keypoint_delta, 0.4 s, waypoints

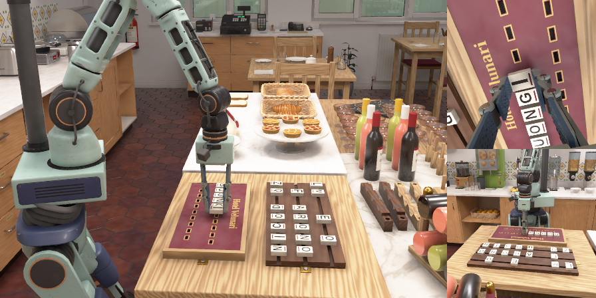R -26 581 1241, 0 100 0, -100 0 8, 35. Base. Camera 629, 0 33 95, 100 1 0

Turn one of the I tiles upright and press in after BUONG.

R500511501491501500509501499
